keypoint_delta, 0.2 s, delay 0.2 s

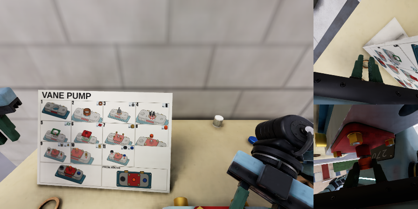R 141 275 45, -63 46 -62, 70 0 -71, 31. L -386 221 205, 0 100 1, 87 0 50, 14. Base. Camera 406, 0 51 86, 100 0 0

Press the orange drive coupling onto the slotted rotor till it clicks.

R500498500491498509509498491 L500500500
